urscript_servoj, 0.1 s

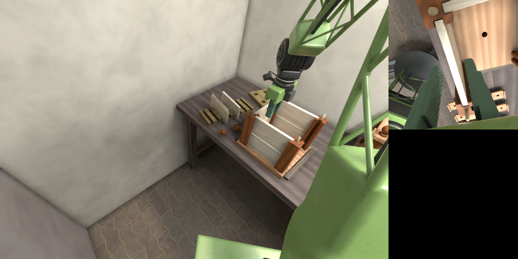R joints 0 16 127 0 38 -49, 609 -3 255, 0 0 -100, 74 -67 0, 31. Torso joints 560. Base. Camera 20 209 723, 69 12 -71, 17 -99 0
servoj([0.0066, 0.2735, 2.2110, 0.0035, 0.6574, -0.8477])
rq_move(179)
set_torso([0.560])
set_base([0.000, 0.000, 0.0000])

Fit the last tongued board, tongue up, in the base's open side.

servoj([-0.0489, 0.3107, 2.1218, 0.0030, 0.7094, -0.7568])
set_base([0.000, 0.000, 0.0001])
